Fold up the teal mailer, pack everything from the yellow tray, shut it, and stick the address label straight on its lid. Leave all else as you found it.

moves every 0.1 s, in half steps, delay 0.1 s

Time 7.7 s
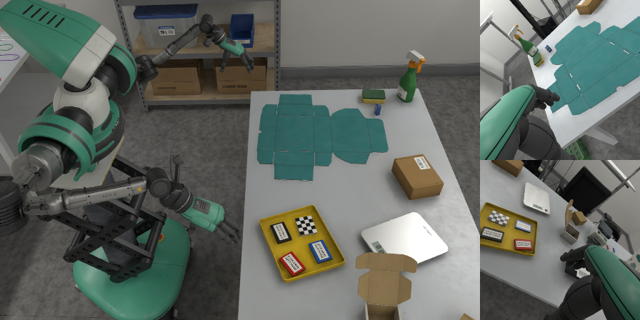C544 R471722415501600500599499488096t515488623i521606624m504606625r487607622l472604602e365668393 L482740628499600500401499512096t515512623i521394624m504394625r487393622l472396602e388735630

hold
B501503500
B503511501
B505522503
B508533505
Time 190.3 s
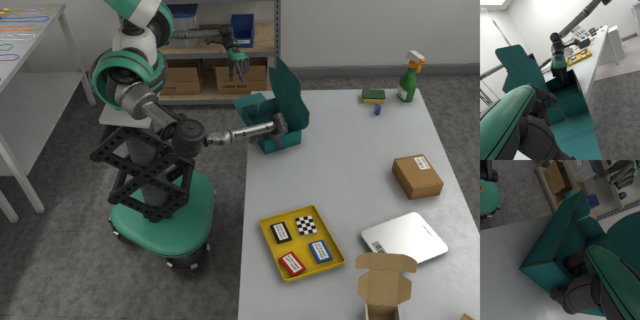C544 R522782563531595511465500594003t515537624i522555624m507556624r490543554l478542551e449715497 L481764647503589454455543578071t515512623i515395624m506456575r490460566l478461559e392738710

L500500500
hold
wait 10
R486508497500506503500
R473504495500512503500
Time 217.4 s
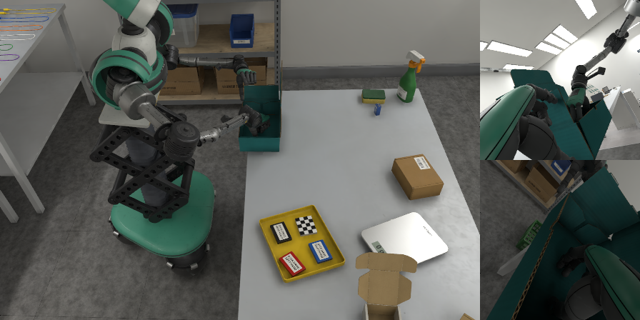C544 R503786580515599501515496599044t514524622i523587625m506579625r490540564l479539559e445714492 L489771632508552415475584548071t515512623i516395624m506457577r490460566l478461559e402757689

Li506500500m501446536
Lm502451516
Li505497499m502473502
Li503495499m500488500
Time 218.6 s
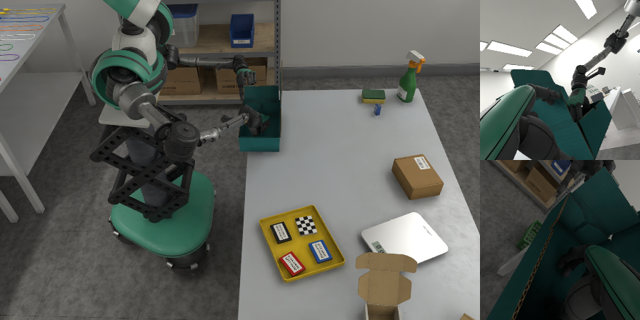C544 R503786580515599501515496599044t514524622i523587625m506579625r490540564l479539559e445714492 L489771632508551415475584548096t515512623i525392623m506394625r490460566l478461559e402757689

Li499502501
hold
hold
L509498492504502499500t500499501i499504501m500502500
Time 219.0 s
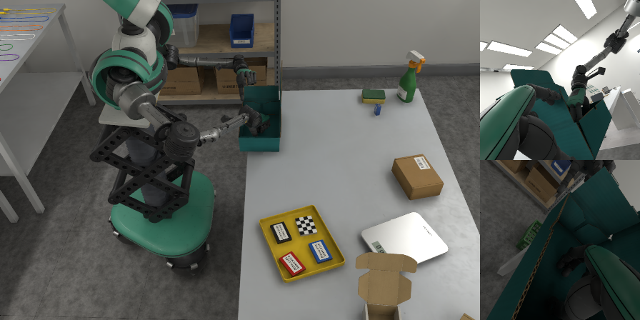C544 R503786580515599501515496599044t514524622i523587625m506579625r490540564l479539559e445714492 L489771632508551415476584548096t515512623i524393624m506394625r490460566l478461559e402757689

L513494485509504497500t500497501m500503500e515494510
L516492482510504496500t500494502i500502501
L516494482513502496500t500498500i500504500m500503500
L515494481513502496500t500498501i500502501m500501501
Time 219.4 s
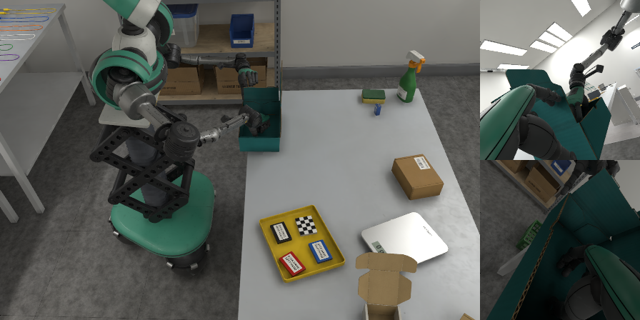C544 R503786580515599501515496599044t514524622i523587625m506579625r490540564l479539559e445714492 L491770630507556417478582553096t515508624i524397625m506396625r490460566l478461559e404756690

L515494481513504496500t500493501i500505501m500504500r500500499l500499499
L513498482513504496500t500481503i500510502m500510501r500500497l501499498
L512498483514504495500t501474502i499513501m500513500l501499497
L509502483514504495500t501466499i499518501m500517499r500500497
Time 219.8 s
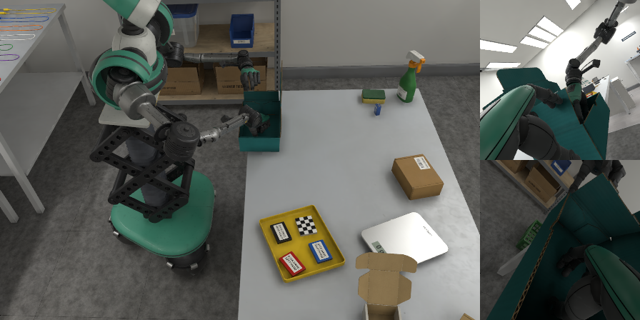C544 R503786580515599501515496599044t514524622i523587625m506579625r490540564l479539559e445714492 L493769626507563422483577561078t515497626i524404627m506403626r490460564l479460558e408755691

L511502482516504493500t501476497i499514500r500500497l500500498
L511504482517502495500t500488497i500510499m500508499r500500497l500500498
L511504482519502494500t499515499i501504498m500503501r500500502l500500502
L510504485519504494500t499524500i501496498m500496501r500501503l500500502
